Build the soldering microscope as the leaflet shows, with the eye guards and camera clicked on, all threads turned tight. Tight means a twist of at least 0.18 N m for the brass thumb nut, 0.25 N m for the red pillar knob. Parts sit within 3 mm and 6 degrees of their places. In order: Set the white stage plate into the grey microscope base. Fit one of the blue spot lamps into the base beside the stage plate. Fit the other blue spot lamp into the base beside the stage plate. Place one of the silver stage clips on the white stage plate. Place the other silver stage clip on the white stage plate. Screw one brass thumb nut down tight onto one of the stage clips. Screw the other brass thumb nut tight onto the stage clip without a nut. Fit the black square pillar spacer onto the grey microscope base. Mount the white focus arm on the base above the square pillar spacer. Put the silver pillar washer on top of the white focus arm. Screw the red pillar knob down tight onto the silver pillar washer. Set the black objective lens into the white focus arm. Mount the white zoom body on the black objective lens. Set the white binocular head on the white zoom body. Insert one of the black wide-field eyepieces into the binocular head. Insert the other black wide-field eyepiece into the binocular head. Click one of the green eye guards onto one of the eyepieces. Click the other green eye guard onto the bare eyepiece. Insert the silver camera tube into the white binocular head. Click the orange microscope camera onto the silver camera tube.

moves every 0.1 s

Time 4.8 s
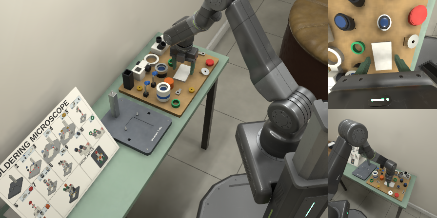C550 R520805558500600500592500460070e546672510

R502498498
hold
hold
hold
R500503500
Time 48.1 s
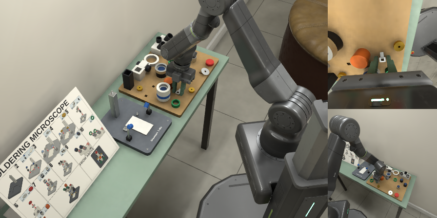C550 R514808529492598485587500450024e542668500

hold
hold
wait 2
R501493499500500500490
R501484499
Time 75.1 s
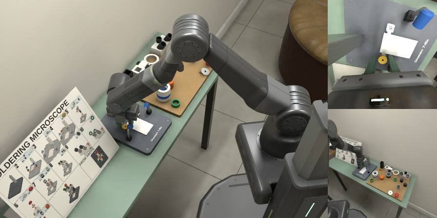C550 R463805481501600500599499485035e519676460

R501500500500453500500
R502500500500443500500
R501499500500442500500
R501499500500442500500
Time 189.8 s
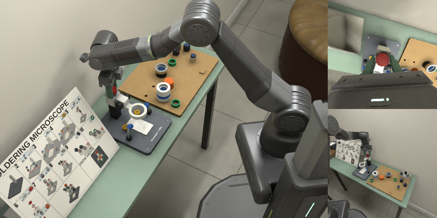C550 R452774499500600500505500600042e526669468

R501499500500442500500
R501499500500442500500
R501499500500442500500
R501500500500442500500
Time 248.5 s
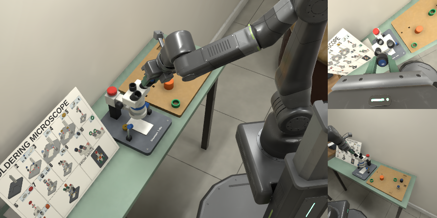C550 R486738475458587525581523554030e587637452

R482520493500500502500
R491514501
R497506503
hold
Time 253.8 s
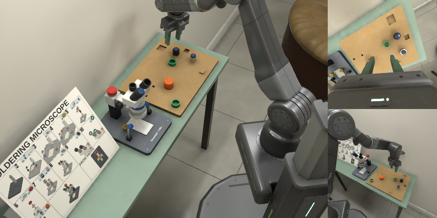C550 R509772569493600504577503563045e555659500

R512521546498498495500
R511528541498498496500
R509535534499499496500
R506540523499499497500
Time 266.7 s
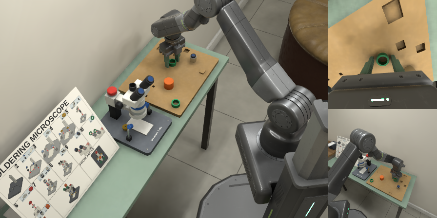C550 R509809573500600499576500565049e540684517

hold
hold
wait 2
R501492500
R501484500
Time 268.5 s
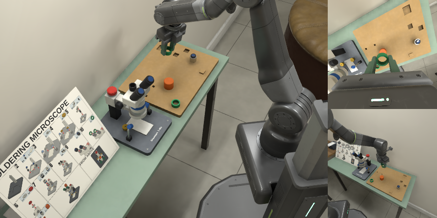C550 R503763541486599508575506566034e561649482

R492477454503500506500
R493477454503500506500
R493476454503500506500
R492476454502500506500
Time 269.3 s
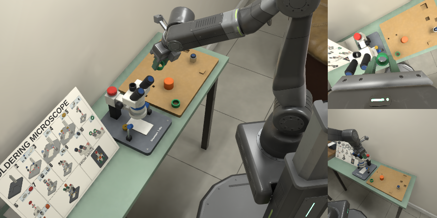C550 R495743500469593517573512567034e584638457

R493477455503500506500
R492478455502500506500
R488482454502500506500
R484491457503500506500
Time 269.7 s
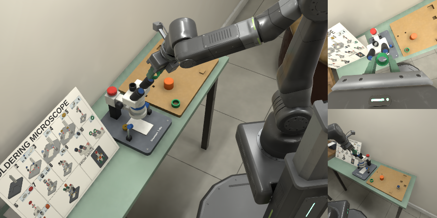C550 R491733480461589522572515567034e593636453

R480509472502499505500
R479524488501499503500
R483525499
R491516503
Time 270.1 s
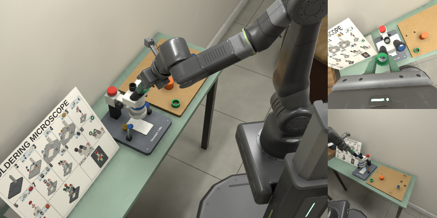C550 R482740472457587524571517568034e583638451

R498507503
hold
hold
hold
hold
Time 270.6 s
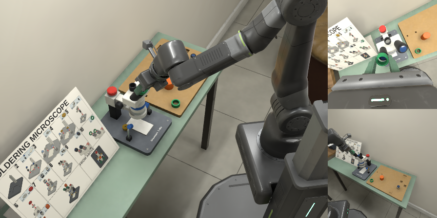C550 R482742473456587524571517568034e581638451

hold
R501500502
hold
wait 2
R501502501
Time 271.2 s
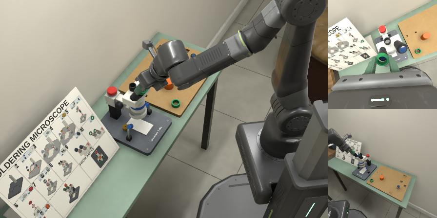C550 R481743473456587524571517568034e581638451

R501504502501501501500
R500504502
R499503502
R499503502
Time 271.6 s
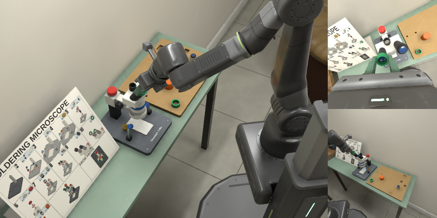C550 R481745474456586525572517568034e579638451

R499503502
R500502501
hold
hold
R499504502
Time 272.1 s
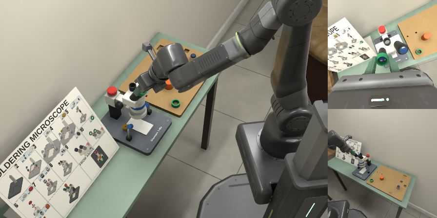C550 R481745474456586525572517568034e578638451

R498507503
R497510504
R496512504
R496512504
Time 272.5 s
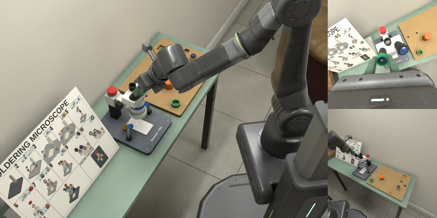C550 R480745474455586525571518568034e577639451

R497512504
hold
hold
R499507503
R502503502
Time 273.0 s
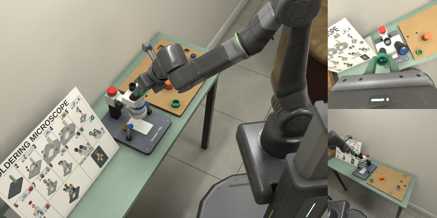C550 R480745474455586525572517568034e577639451

R504498500
R505494499
R504494499
hold
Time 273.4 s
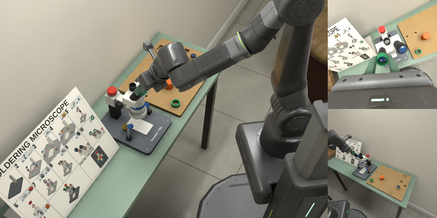C550 R481744474456586525572517568034e580638451

hold
hold
R501501501
R500502501
R499503502
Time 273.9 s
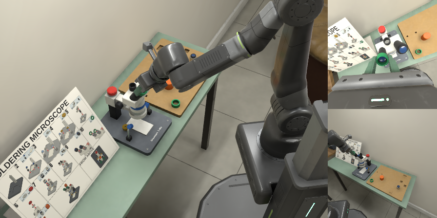C550 R481745474456586525572517568034e579638451

R499503502500500500510
R500502501500500500508
hold
hold
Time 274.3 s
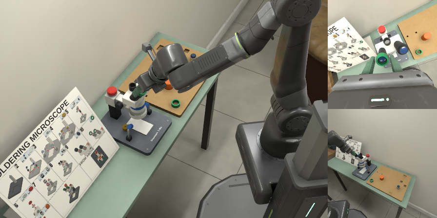C550 R481746474456586525572517568043e578639451

hold
hold
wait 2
R504494499
R507488497
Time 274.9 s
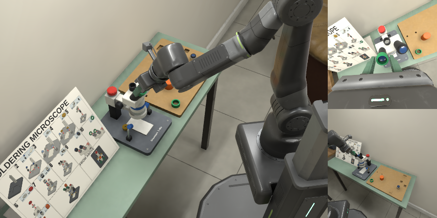C550 R481745474456586525572517568042e579638451

R513478495500500499500
R520473497499499498508
R527484507498497495500
R531503519498495490500
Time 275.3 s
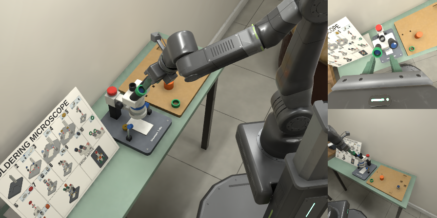C550 R491737475460589522570514570042e591636452

R526522527498493489500
R519533530497493489500
R515538530497494489500
R515538530497494490500
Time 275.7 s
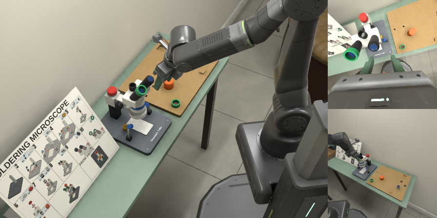C550 R499751487474595515564506576050e584637454

R516538530497494491500
R516538530497494491500
R515537530497494490500
R515537530496494490500
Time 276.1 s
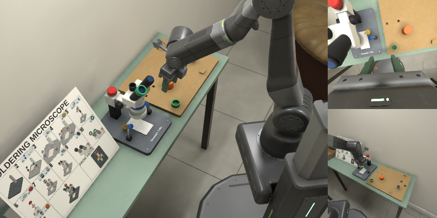C550 R505768501487599507557502582050e569641462

R515539528496494491500
R514541526497494492500
R512543521498495494500
R509544516498496495500
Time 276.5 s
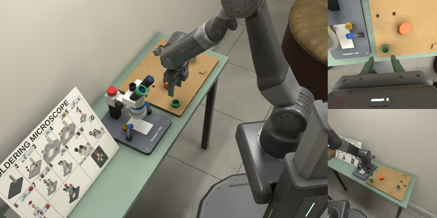C550 R511787511497600502551500586050e553650474

R506543510
R504539506499499499500
R503528502
R501516500
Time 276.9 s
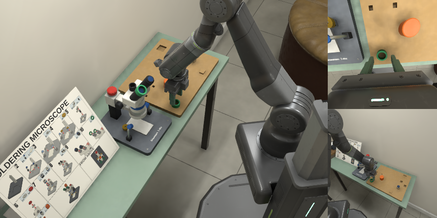C550 R512802513500600500549500587050e541660482

R501506500
R501501500
hold
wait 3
R500499499
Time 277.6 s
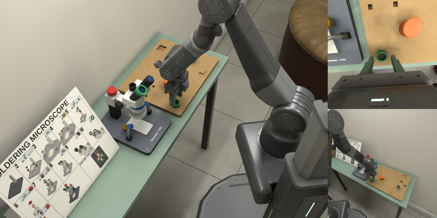C550 R512803513499600500549500587050e540661482

hold
hold
hold
R501502499500500499500
R501505499
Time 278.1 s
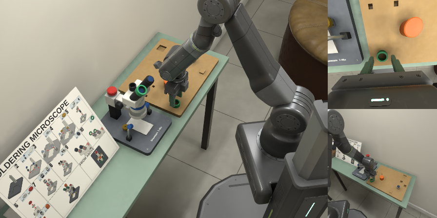C550 R512804513500600500549500587050e539661482

R500510499
R500512499
R501510500
R501507500
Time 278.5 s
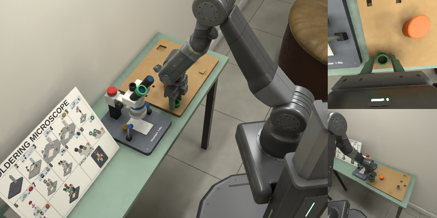C550 R512808513500600500549500587050e536665484

hold
hold
R500499500500500500475
hold
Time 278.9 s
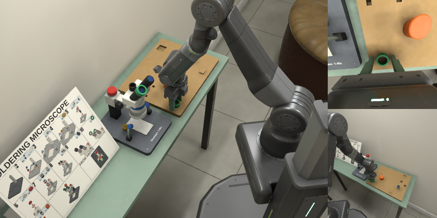C550 R512809513501600500549500587050e535665484

hold
hold
hold
hold
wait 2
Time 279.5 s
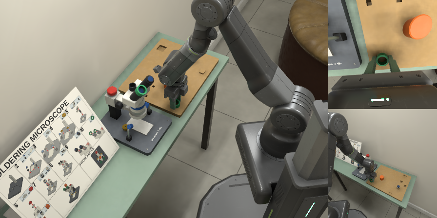C550 R512809513501600500549500587035e535665484

R501494499
R501486499
R501474499
R500464499501500501500
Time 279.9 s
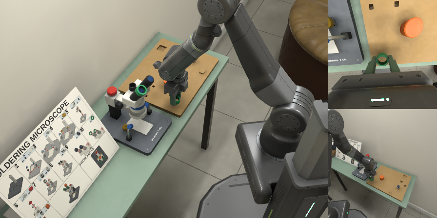C550 R512801513500600500549500587035e539661482

R499457496501500502500
R497453492502500503500
R495452488503500505500
R493453485503500506500
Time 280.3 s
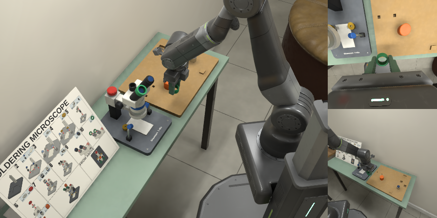C550 R510780509494600504549499587035e554649473

R490455482504500508500
R489457479505500509500
R489457477506500510500
R488457477506500511500
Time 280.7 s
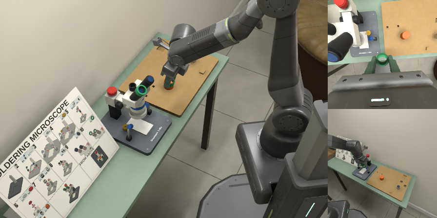C550 R504761500480597512549499587035e572641462

R488457477505500511500
R487457477505500511500
R487458477506500510500
R486461479506500510500
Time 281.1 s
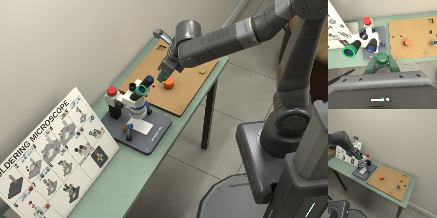C550 R498742489465591521550499587035e589637454

R480479485505499510500
R476499492503499508500
R481510499502500504500
R491510502
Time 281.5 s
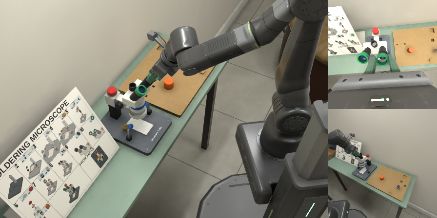C550 R490742486457587525549499587035e588637453

R498506502500500501500
hold
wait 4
R501500501
R501500502
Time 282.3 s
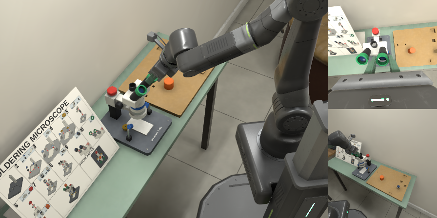C550 R490743487457587525549500587035e586637454

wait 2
R501499500
hold
R500501501
R499503501
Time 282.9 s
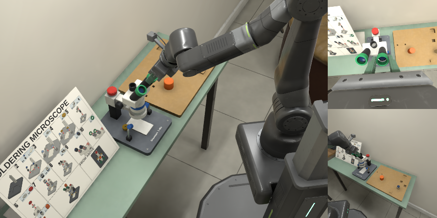C550 R490743487457587525549500587035e586637454

R499503501
R499503501
R499504502
R499504502
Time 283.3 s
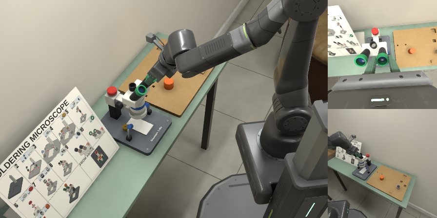C550 R489745488457587525550500587035e584637454

hold
hold
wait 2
R499503501
R498506502
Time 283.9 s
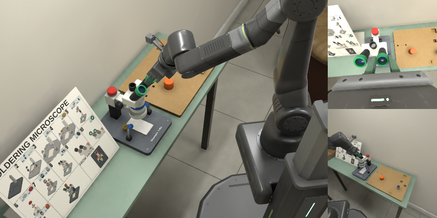C550 R488745488457587525549500587035e583638454

R497509503
R496511503499500500500
R496511503
hold
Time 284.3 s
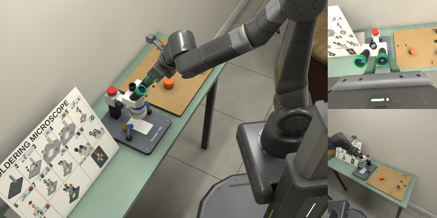C550 R488745488456586525549500587035e582638454

hold
R498507501
R501502500
R503498499
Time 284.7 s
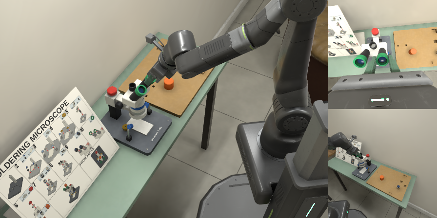C550 R488745488456586525549500587035e583638454

R505494498
R504493498
hold
hold
hold
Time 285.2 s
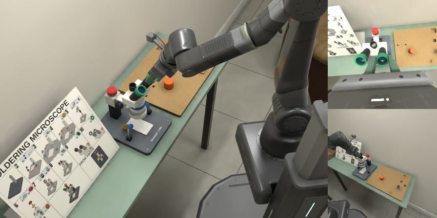C550 R489744487457587524549500587035e585637454

R500501501
R499503501
R499503501
R499503501500500500510
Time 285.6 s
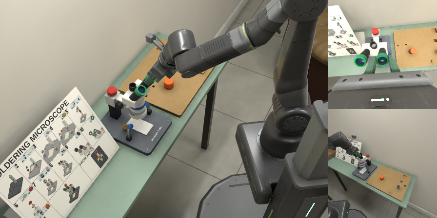C550 R488745488457587524549500587035e584637454

R500502501500500500507
hold
hold
hold
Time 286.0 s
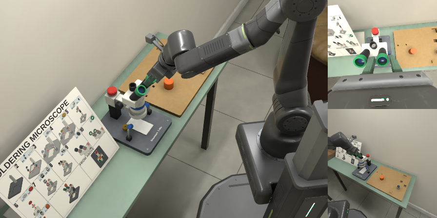C550 R488745488457587524549500587042e583638454

hold
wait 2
R504494499
R507488497
R514478497
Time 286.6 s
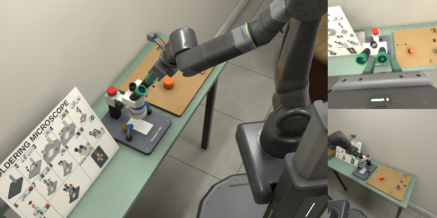C550 R489743487457587524549500587042e586637454

R521473501499500499503
R525484517498500496500
R525501533497500494500
R521513542497500494500
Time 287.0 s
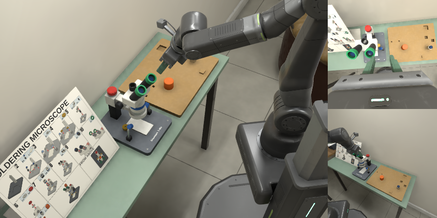C550 R500738496462590521549500587044e595636454

R519519543497500494500
R518522543497500494500
R518522544497500494500
R518522544497500494500
